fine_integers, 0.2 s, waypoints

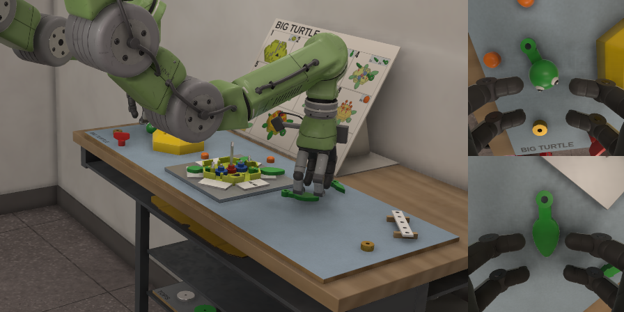R 546 -165 26, 0 0 -100, 80 60 0, 36, tips 19 -26 131, 18 26 131, -18 25 131, -18 -25 130. L 471 352 38, 1 0 -100, -18 -98 0, 41, tips 18 28 130, 18 -29 131, -18 -28 130, -18 29 131. Base. Camera -344 -1142 522, 55 77 -31, 82 -57 5
54579,-16499,2562,14094,28060,-61,3562,1895,-2610,13070,1842,2551,13065,-1842,2506,13060,-1842,-2509,13018,47135,35163,3833,31269,-2872,122,4096,1843,2830,13025,1842,-2866,13051,-1842,-2807,13027,-1842,2866,13061,0,0,0

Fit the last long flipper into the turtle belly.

54588,-16427,1188,14079,28056,-36,3590,1898,-2662,12997,1842,2560,13057,-1842,2482,13013,-1842,-2533,13028,47139,35176,3833,31264,-2871,121,4103,1843,2821,13015,1842,-2959,13043,-1842,-2743,12962,-1842,2808,13085,8,-9,-1
